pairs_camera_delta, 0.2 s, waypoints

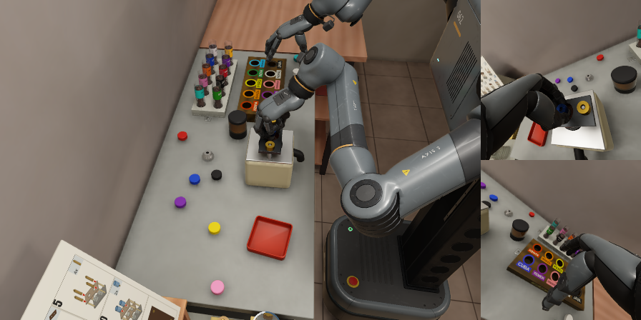R 149 -323 1116, 2 65 76, -99 -11 11, 96, tips 17 -13 122, 29 106 123, 6 107 125, -18 107 121. L 82 -81 939, 2 64 77, 95 -25 18, 16, tips 16 -30 123, 25 -62 124, 6 -62 124, -14 -43 56. Base. Camera 1642, -2 -65 -76

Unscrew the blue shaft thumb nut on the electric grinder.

R: position x=+0 y=+0 z=+0 | L: position x=-2 y=+0 z=+0 rotation rx=-0.7 ry=-0.1 rz=-0.5 grip=-15 thumb thumb_x=+4 thumb_y=-22 thumb_z=-7 index index_x=-1 index_y=+9 index_z=-3 middle middle_x=+0 middle_y=+10 middle_z=-4 ring ring_x=+0 ring_y=+0 ring_z=+0 | base forward=+0 left=+0 turn_left=+0.0
